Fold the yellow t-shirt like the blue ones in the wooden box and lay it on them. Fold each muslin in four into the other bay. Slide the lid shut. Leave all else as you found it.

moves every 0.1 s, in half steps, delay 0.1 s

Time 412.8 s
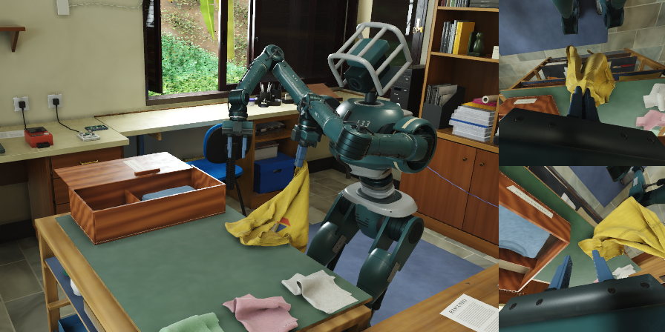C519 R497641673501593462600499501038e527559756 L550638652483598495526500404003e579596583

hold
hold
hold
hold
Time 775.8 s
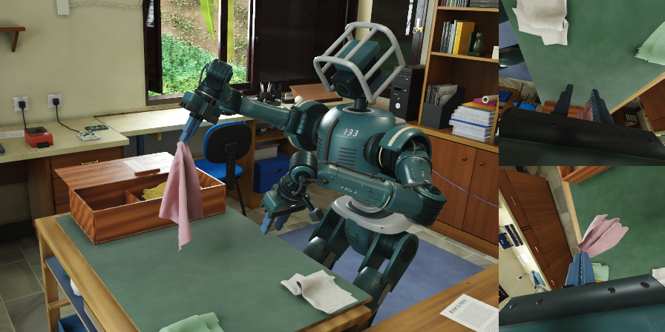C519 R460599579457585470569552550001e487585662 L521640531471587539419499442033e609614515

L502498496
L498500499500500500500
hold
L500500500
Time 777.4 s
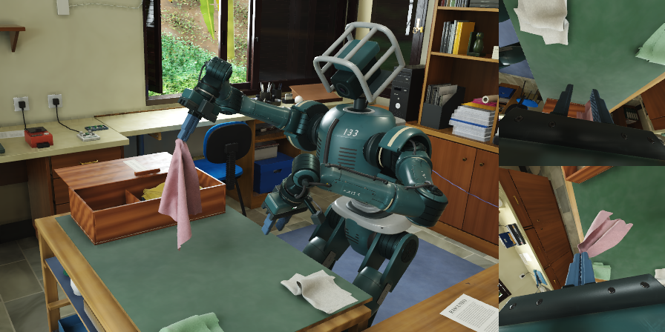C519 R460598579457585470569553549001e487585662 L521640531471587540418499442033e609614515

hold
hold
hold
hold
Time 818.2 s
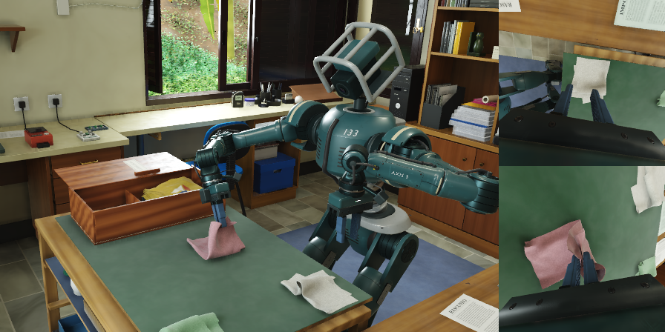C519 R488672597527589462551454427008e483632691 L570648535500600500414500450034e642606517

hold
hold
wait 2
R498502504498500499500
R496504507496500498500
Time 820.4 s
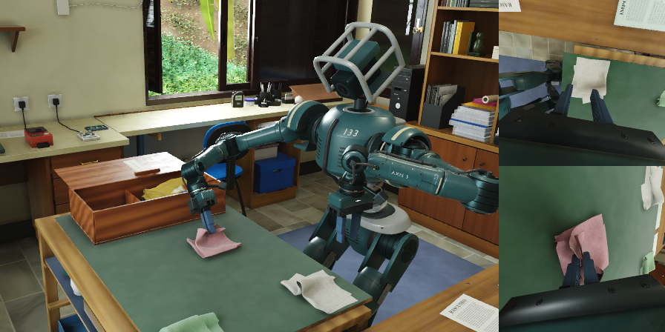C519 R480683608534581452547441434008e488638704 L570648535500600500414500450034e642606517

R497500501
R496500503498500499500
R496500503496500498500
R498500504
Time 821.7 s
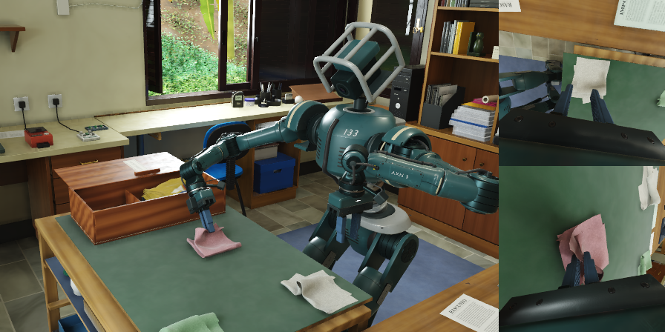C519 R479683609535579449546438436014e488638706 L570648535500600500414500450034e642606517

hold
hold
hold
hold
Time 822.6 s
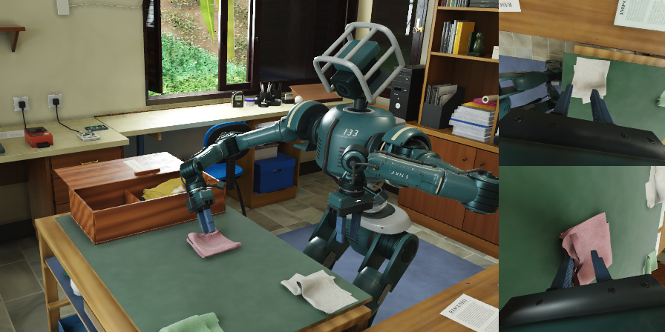C519 R478684610532583454548444433034e488638705 L570648535500600500414500450034e642606517

R483508525525500517500
R482504527526500520500
R480496530528500521500
R481486529529500519500
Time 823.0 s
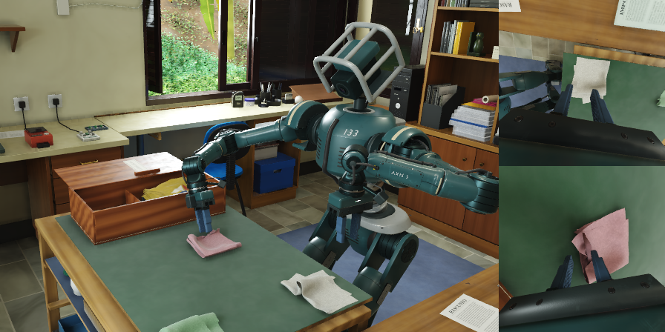C519 R473685617519594473554467423034e485633703 L570648535500600500414500450034e642606517

R489474512525500517500e487470478
R500462496519500512500
R508454484515500510500
R512454477512500508503
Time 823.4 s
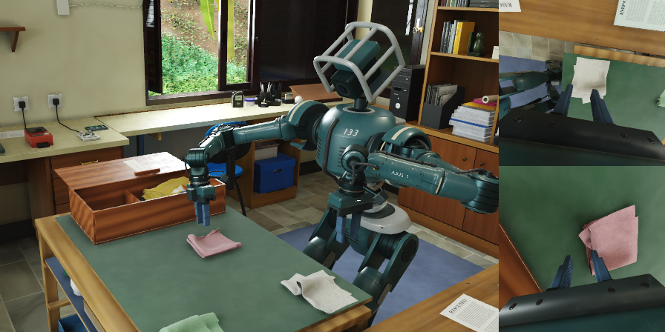C519 R473677617509599488557485419034e483628697 L570648535500600500414500450034e642606517

R514464473510500507500
R514478471509500505500
R515486470507500504500
R517488466506500505500
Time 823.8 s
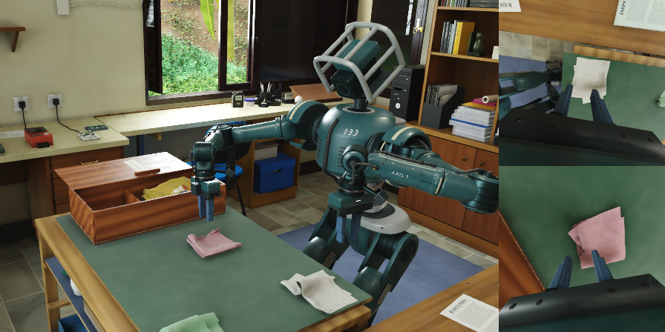C519 R476672611505600494557493418037e481625688 L570648535500600500414500450034e642606517

R521490463506500505500
R521492459505500503503
R523494455505500503500
R525496454504500504500
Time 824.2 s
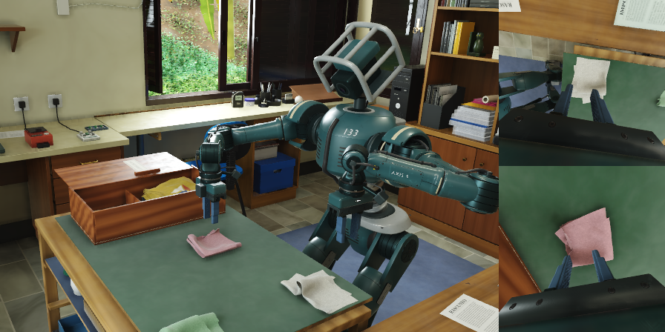C519 R480670602502600499557498418040e482624677 L570648535500600500414500450034e642606517

R525496454
R523496458502500501500
R518498464
R514500473
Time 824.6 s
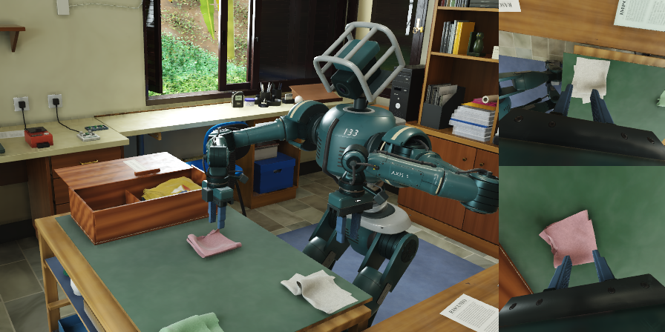C519 R485669593500600501557500418040e483624667 L570648535500600500414500450034e642606517

R509500487
hold
hold
hold
R500510500e498496504
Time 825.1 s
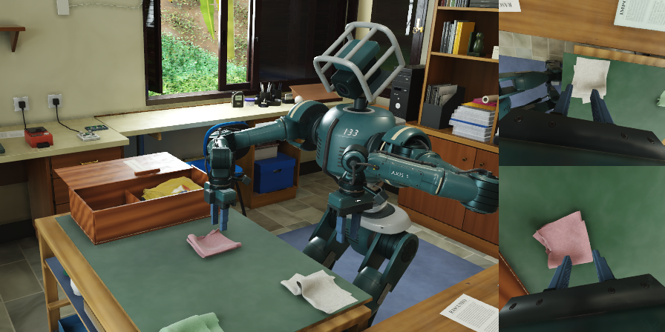C519 R486669592500600501557500418040e484624665 L570648535500600500414500450034e642606517

R500520500501500503497
R501530498504500504500
R504538496505500503497
R504546496505500503500
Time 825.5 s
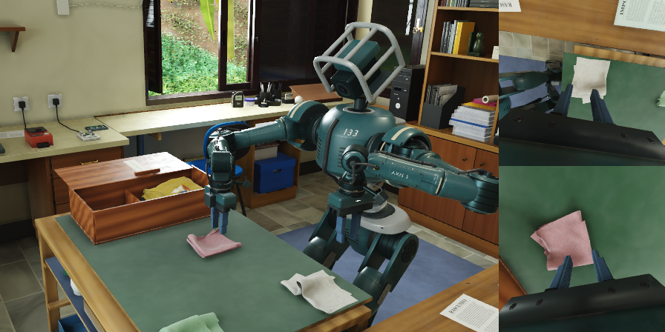C519 R486674591498600503558503418034e484625664 L570648535500600500414500450034e642606517

R504550496506500505497
R504548497506500505500
R504542497504500504500
R504532497503500504500
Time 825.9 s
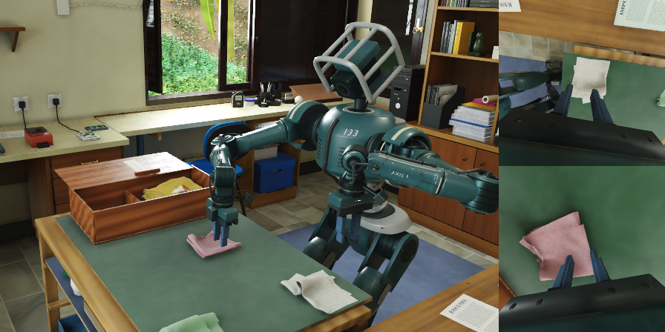C519 R487683591496600507557508418031e486629662 L570648535500600500414500450034e642606517

R503524499
R501512498502498501500
R500504500
hold
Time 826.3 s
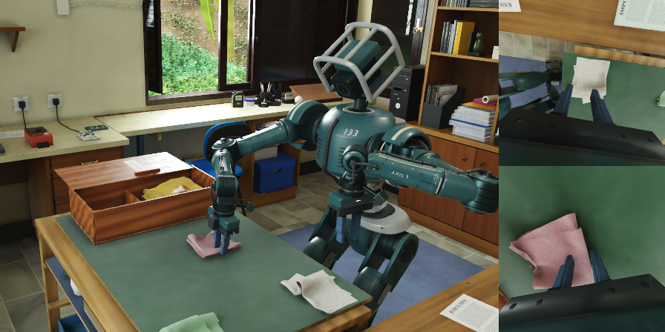C519 R488689590494599508558510419031e487631660 L570648535500600500414500450034e642606517

hold
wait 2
R500502500
R500504500
R500504500
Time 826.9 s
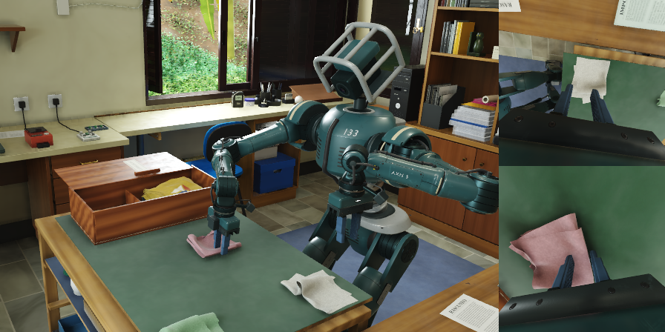C519 R488689590494599509558510419031e487631660 L570648535500600500414500450034e642606517

R500504500
R500504500500500500495
R499504502
R498504504500500500490
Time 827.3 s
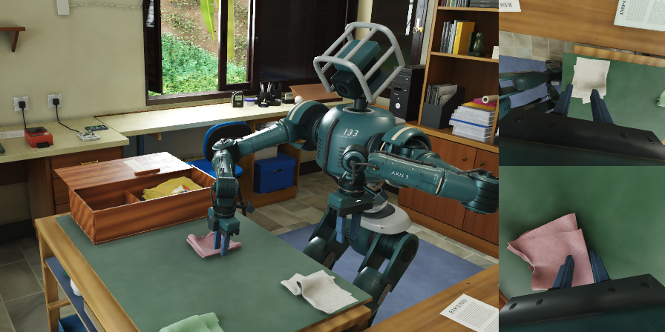C519 R488690590494599508558510419026e487631660 L570648535500600500414500450034e642606517

hold
R498502504502502501494
R496504504
R496504504501500503495
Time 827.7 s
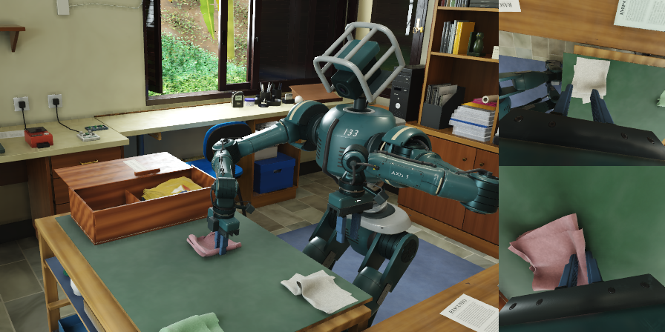C519 R487690591494599509557511419015e487631661 L570648535500600500414500450034e642606517

hold
R497502505502500501496
R495504506504500502500
R496502504504500502495
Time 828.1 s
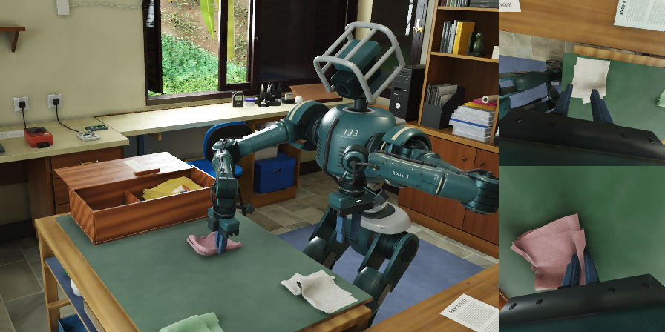C519 R487690591493599509557512419010e487631661 L570648535500600500414500450034e642606517

R496502504504500502495
R496504504
hold
R496502503
hold
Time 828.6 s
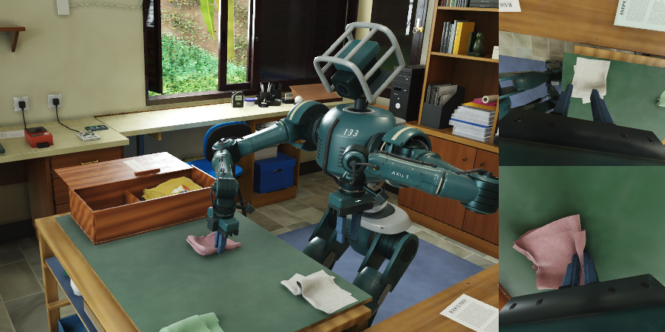C519 R487690592492599511557513419009e487631661 L570648535500600500414500450034e642606517

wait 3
R499500502
R499496502498500499500
R497490501
R497488501496500498500
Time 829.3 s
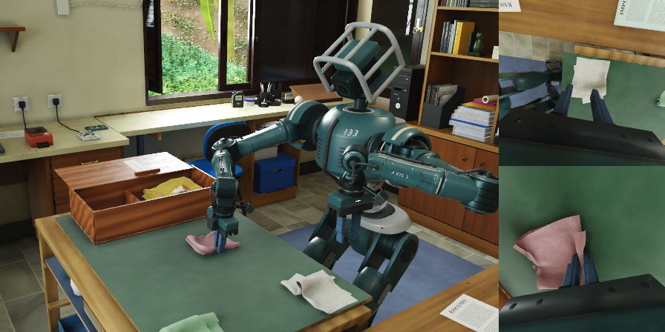C519 R486689592493599510557513419008e487631661 L570648535500600500414500450034e642606517

R499488502
R501490503498500499500
R500490500496500498500
R500488500
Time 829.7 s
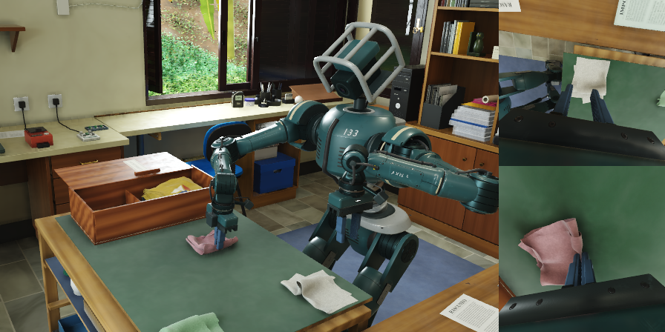C519 R486687593493599508557511419003e486630663 L570648535500600500414500450034e642606517

R499488502499500497500
R498488504499500497500
R496490503498500499500
R497490501498500499500
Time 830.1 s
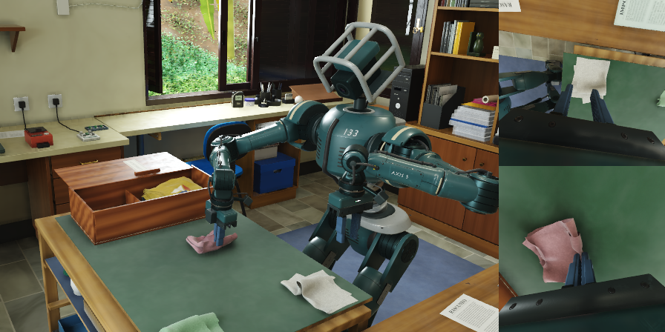C519 R486684593495600507557509419003e486629664 L570648535500600500414500450034e642606517

R499490502498500499500
R499488502498500499500
R498488504498500499500
R496490503498500499500
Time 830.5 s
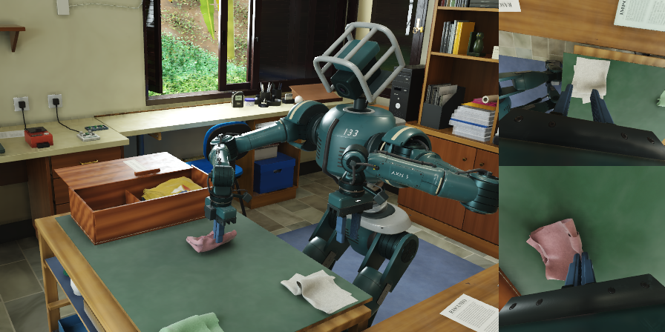C519 R485682594495600506557507418003e485628665 L570648535500600500414500450034e642606517

R497490501498500499500
R497490501499500497500
R496490503499500497500
R496488503498500499500
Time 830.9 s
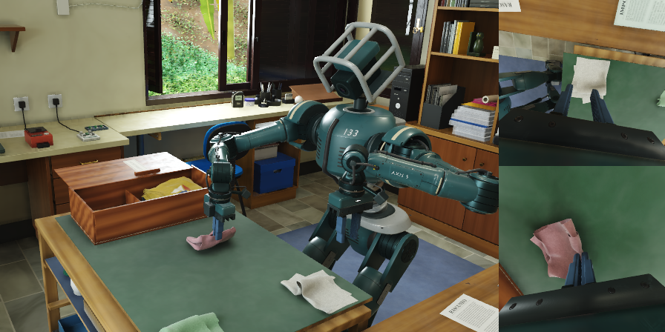C519 R485680594497600505557506418003e484628666 L570648535500600500414500450034e642606517

R498488504
R498490504498500499500
R496490503
R496490503
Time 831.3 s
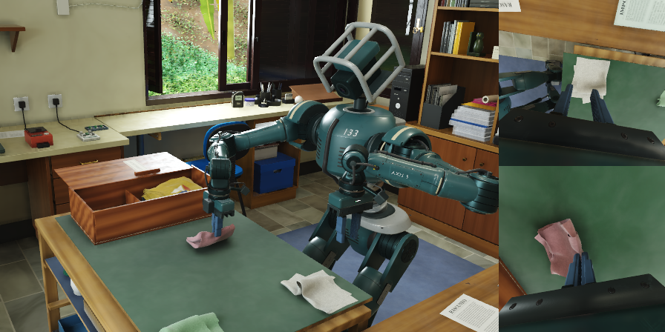C519 R484677595497600504558505418003e484627667 L570648535500600500414500450034e642606517

R496490503498500499500
hold
R499498502
hold
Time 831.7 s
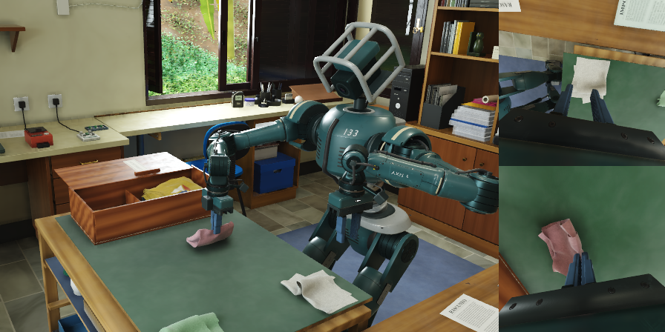C519 R483676595497600503558504418003e484626668 L570648535500600500414500450034e642606517

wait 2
R498496504
R495488506
R493480510
R491476513
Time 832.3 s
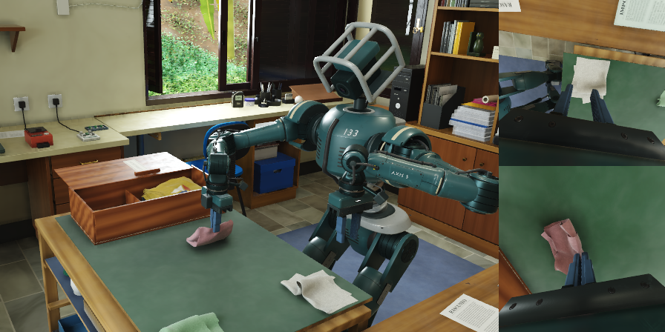C519 R483674596497600503558504418003e483626669 L570648535500600500414500450034e642606517

R490474515
R490476515501500498500
R492480512
R494486508
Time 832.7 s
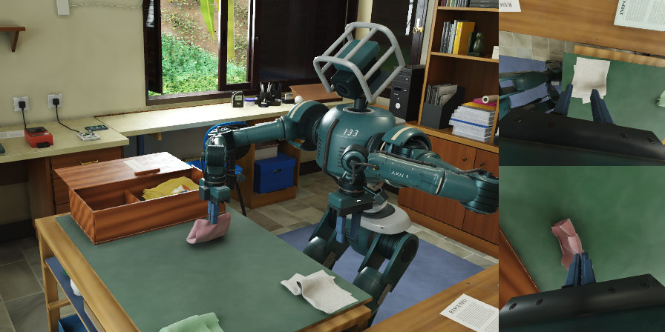C519 R481669599498600503558503418003e482624672 L570648535500600500414500450034e642606517

R496492504
hold
R500500500
hold
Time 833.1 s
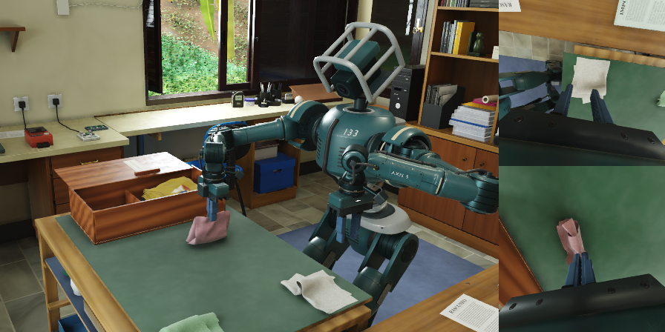C519 R480667600498600503558504418003e482623673 L570648535500600500414500450034e642606517

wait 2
R498492504
R494484508502500501500
R489472512
R486466515
R484460519502500501500e495472511
